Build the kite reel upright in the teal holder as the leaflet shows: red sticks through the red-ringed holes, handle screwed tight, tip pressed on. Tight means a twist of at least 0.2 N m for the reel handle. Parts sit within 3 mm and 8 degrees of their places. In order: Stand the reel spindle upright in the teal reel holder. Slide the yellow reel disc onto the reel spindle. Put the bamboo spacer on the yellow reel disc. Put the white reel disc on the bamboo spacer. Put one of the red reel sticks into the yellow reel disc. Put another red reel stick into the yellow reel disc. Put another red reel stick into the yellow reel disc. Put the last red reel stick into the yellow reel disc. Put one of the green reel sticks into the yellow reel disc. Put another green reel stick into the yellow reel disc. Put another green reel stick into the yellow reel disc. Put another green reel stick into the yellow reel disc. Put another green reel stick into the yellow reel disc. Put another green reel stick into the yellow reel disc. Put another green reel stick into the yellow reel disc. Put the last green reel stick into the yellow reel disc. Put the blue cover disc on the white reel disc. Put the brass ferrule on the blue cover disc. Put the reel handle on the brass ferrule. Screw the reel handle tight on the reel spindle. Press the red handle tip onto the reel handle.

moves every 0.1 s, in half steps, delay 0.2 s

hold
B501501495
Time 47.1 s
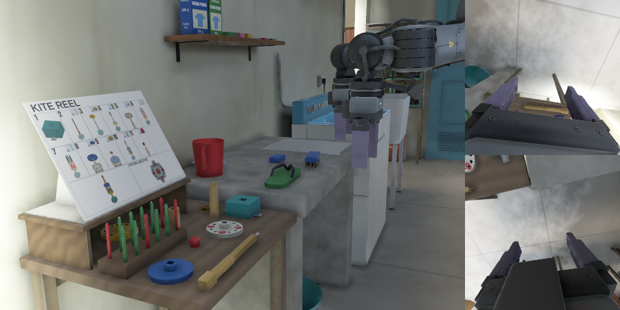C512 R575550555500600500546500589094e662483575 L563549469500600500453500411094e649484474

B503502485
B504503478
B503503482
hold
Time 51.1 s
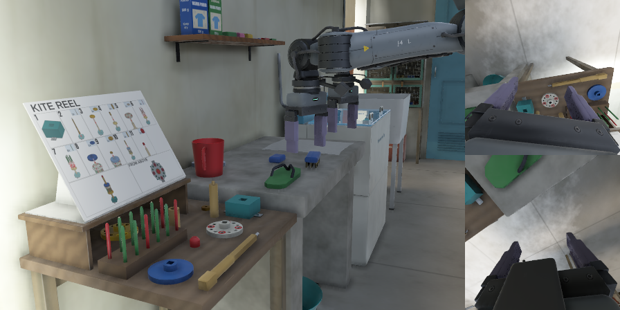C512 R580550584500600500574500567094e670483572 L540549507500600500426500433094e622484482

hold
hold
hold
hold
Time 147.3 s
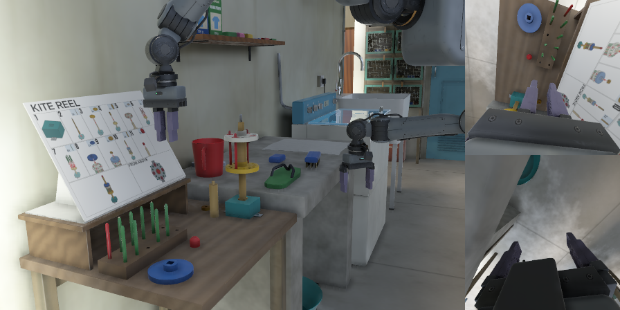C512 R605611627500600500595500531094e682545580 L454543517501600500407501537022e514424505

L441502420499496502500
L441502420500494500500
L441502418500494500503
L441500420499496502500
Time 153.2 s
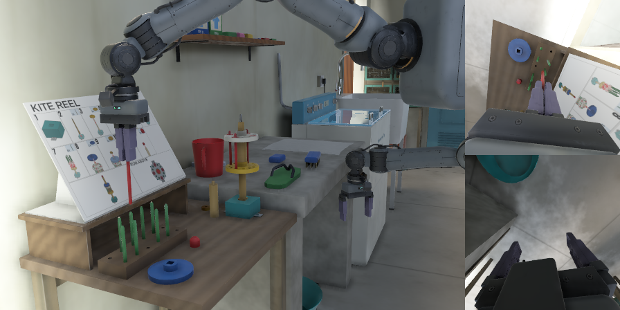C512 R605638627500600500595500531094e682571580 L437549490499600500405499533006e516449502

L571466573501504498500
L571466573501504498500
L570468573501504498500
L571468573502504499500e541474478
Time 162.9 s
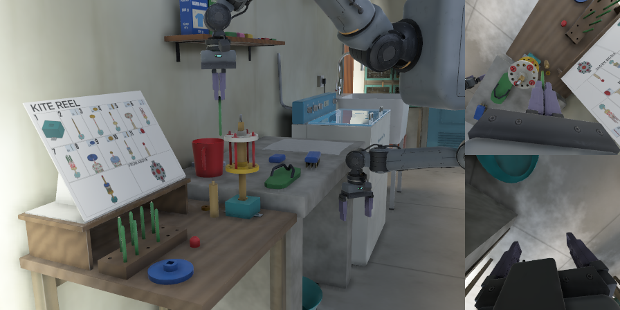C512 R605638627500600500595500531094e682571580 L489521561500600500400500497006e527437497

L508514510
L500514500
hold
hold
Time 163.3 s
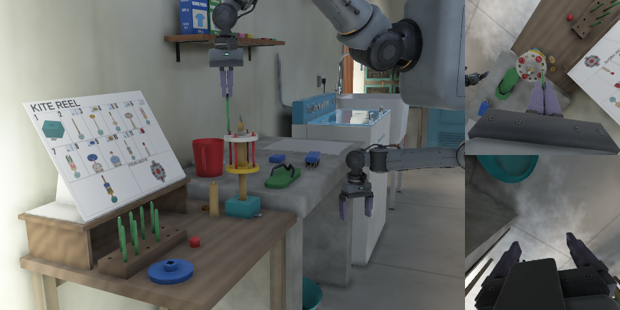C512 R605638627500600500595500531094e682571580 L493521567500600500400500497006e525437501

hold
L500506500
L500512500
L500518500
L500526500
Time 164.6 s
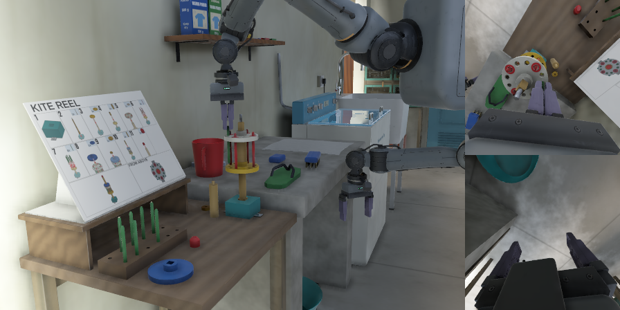C512 R605638627500600500595500531094e682571580 L493545567500600500400500497006e517447502

L500506500
hold
hold
L500500500500500500510
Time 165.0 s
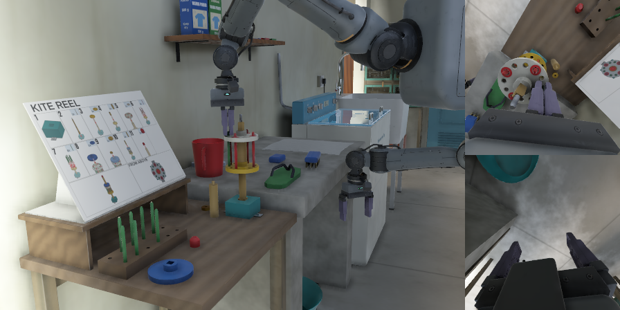C512 R605638627500600500595500531094e682571580 L493548567500600500400500497006e516449502

hold
hold
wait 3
L500496500
L498480499
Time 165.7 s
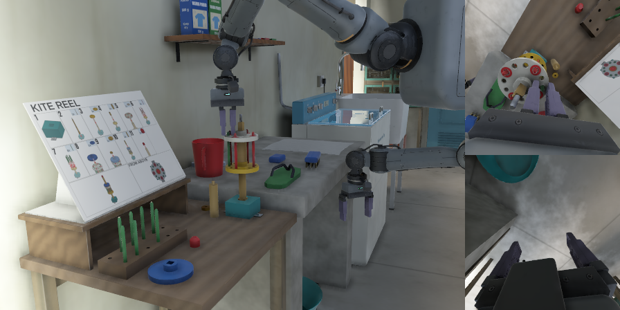C512 R605638627500600500595500531094e682571580 L493548567500600500400500497016e516449502

L492468492500496500503
L470484467500486500500
L445508442500478500503
L434520428500474500500
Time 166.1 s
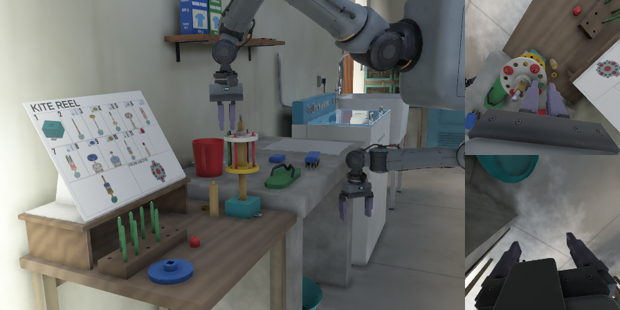C512 R605638627500600500595500531094e682571580 L491544565500600500400500494019e517447501

L431524426500472500500
L431528426500472500500
L432532428499472502503
L434538428498472501500
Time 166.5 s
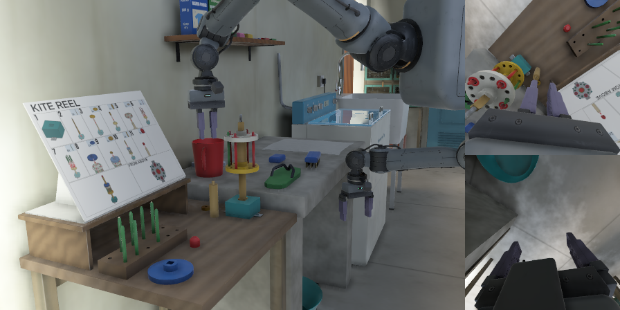C512 R605638627500600500595500531094e682571580 L477549549501600500403501474022e519448496

L436544431498472499500
L439552434500474500500
L441556434499476502500
L440558436499476502500
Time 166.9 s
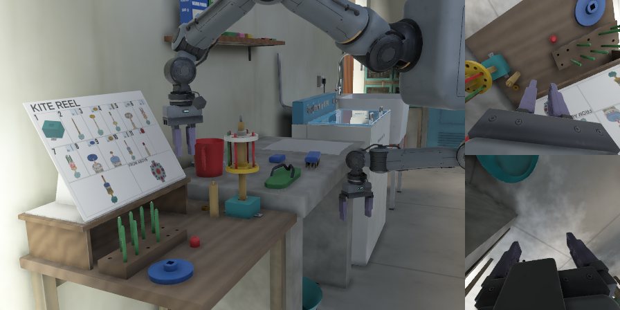C512 R605638627500600500595500531094e682571580 L462558534501600500411501454025e517453495

L440558438499476502500
L445558442499478502500
L453556450499480502500
L473554470499488502500
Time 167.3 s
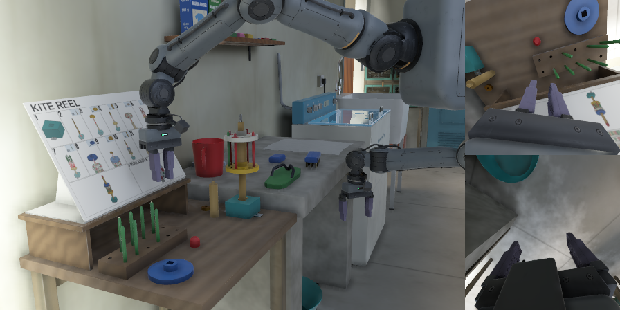C512 R605638627500600500595500531094e682571580 L449570520501600500421500439025e512462496

L489548489500494500500
L496534499
L500522500
L499510502
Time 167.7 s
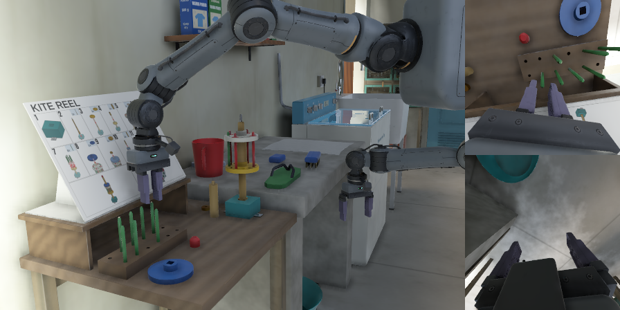C512 R605638627500600500595500531094e682571580 L444582514501600500426501432025e508472499

hold
L500500500
hold
L500500500499500502474
hold
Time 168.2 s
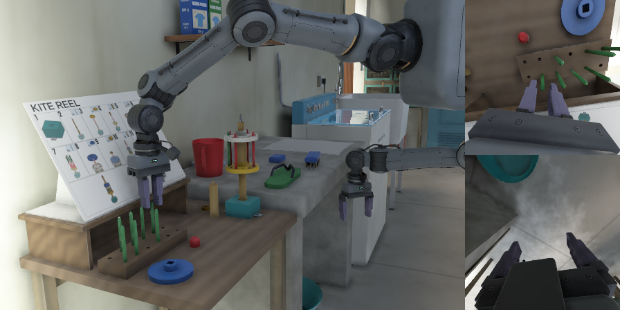C512 R605638627500600500595500531094e682571580 L444584514500600500426500432025e508474499

hold
hold
hold
hold
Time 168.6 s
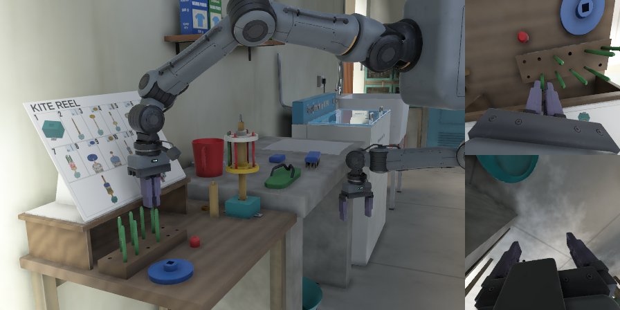C512 R605638627500600500595500531094e682571580 L444584514500600500426499433007e508473499

L500496500
L500474500
L500450500
L500432500
L503424503
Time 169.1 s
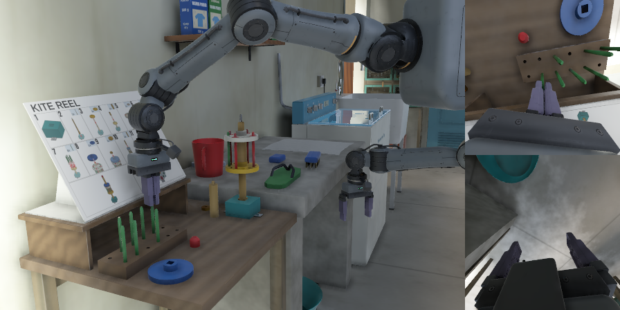C512 R605638627500600500595500531094e682571580 L444581514500600500426499432006e508472498

L521428520501504498500
L541436540e525446490
L554440552501506498500
L560440555501506498500
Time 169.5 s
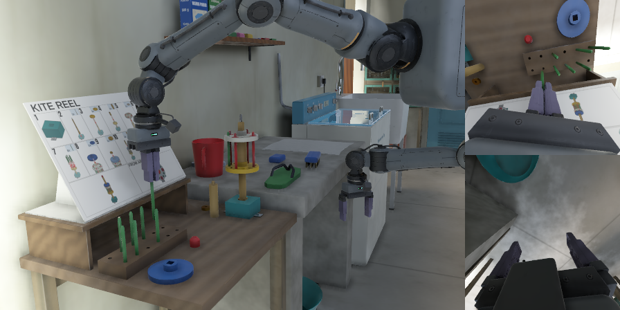C512 R605638627500600500595500531094e682571580 L446566516500600500425500433006e512462496

L559440557500506500500
L559442557500506500500
L561444558501506498500
L561442558501506498500
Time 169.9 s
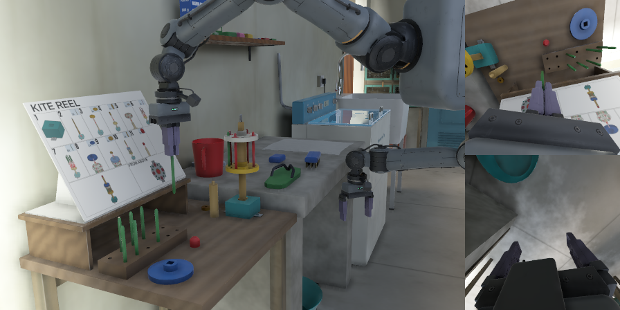C512 R605638627500600500595500531094e682571580 L458552528500600500423499437006e519452493

L561442558501506498500
L559442557501506498500
L559442557501508498500
L561442560501508498500e513472512
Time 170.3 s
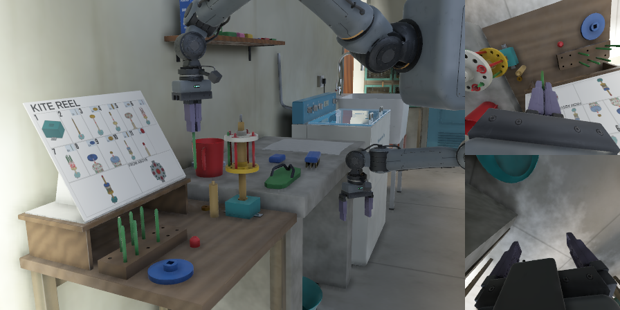C512 R605638627500600500595500531094e682571580 L470541539500600500420500440006e524445492

L561442560500506500500
L559444557500506500500
L551454549501506498500e520464524
L543468541501504498500e522464527
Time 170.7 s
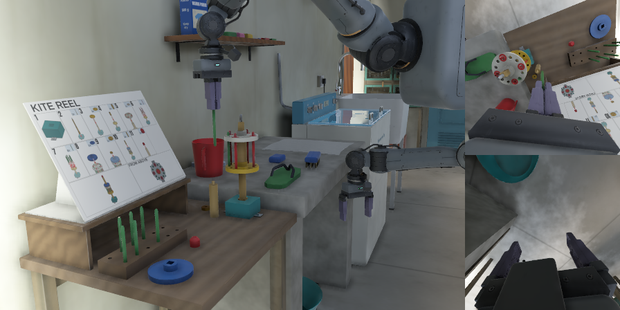C512 R605638627500600500595500531094e682571580 L485526553500600500417500445006e527439493

L524494525e507486514
L508514508
L500514500
hold
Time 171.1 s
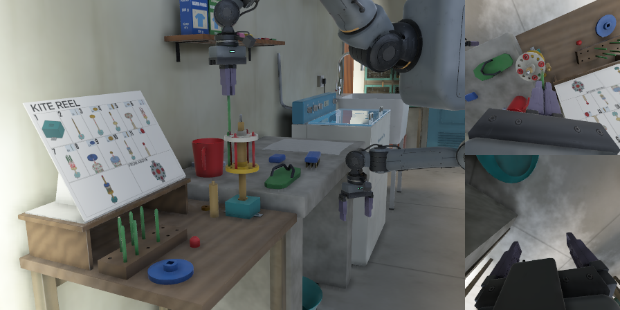C512 R605638627500600500595500531094e682571580 L494519562500600499415500447006e530433498

hold
hold
L500504500
L500508500498502501500
L500516500
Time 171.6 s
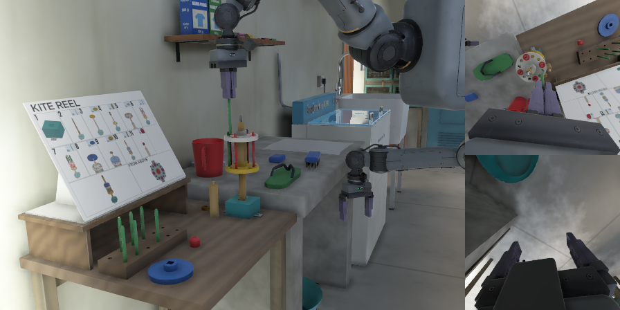C512 R605638627500600500595500531094e682571580 L494521562500600500415500447006e529434497

L500526500
L500546500
L501566498
L501578498
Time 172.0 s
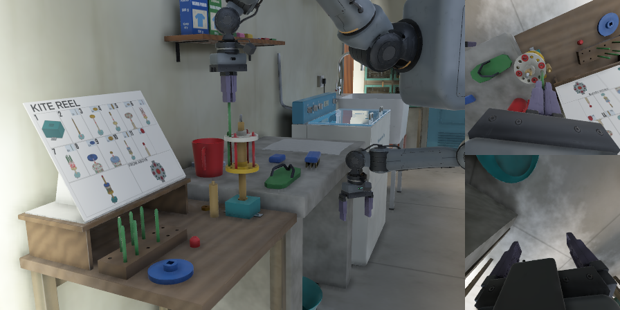C512 R605638627500600500595500531094e682571580 L494525562500600499415499448006e528436498

L500578500
L500562500
L500542500
L500526500
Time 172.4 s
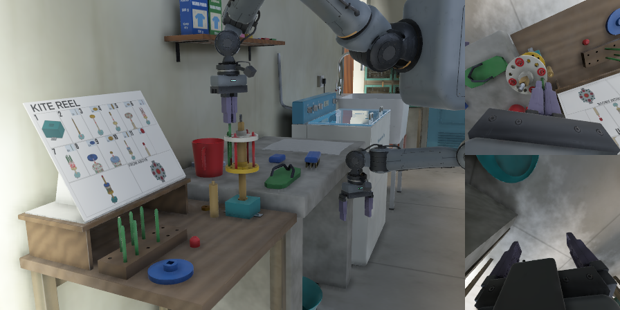C512 R605638627500600500595500531094e682571580 L494541562500600499415499448006e521443499

L500516500
hold
hold
hold
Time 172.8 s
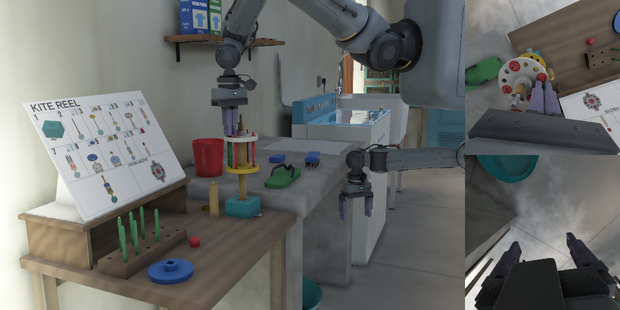C512 R605638627500600500595500531094e682571580 L494548562500600499415499448006e518447500

L500500500500500500511
hold
hold
hold
hold
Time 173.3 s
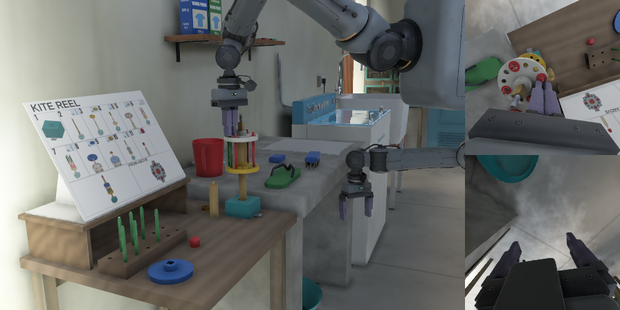C512 R605638627500600500595500531094e682571580 L494548562500600499415499448009e518447500

hold
L498490499
L497472497e516480496
L483478479
L462508448500504500500
